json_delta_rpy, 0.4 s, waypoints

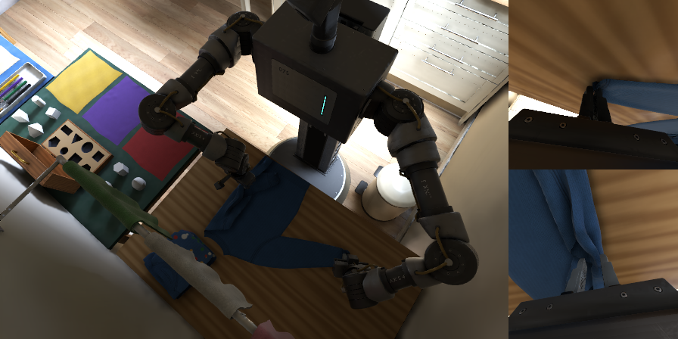R 387 -75 841, 0 0 -100, -1 -100 0, 26. L 383 389 797, -43 -24 -87, 48 -88 1, 3. Base. Camera 618 267 1949, -25 -28 -93, -60 79 -8

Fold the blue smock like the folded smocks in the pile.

{"right": {"position": {"x": 19.4, "y": 23.4, "z": -1.2}}, "left": {"position": {"x": -0.4, "y": 0.4, "z": -2.1}, "rotation": {"roll": 0.1, "pitch": 0.0, "yaw": 0.0}, "grip": 0.05}}
